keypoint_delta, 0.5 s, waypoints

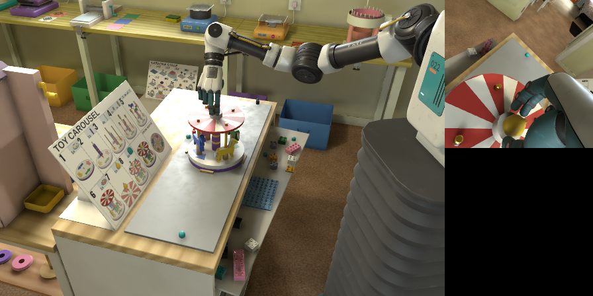R -21 648 1140, 0 100 0, -14 0 -99, 35, tips 15 22 124, 24 72 125, 6 72 125, -10 41 66, -21 39 60. Base. Camera 1652, 0 58 81, 100 0 0

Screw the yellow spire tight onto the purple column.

R500501500498499487501499513t500505500i500493500m500493500r500500499l500500500 B500500500
